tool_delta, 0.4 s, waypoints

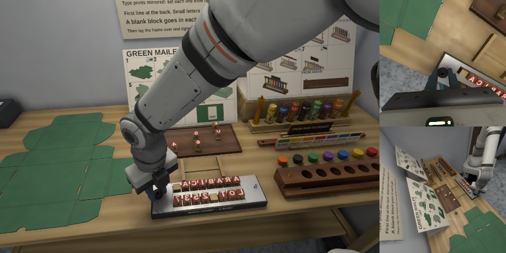R -89 467 303, 0 100 1, 76 0 65, 25. Base. Camera 521, -1 63 77, 100 1 0

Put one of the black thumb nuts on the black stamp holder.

R499500506500500515475 B500500500
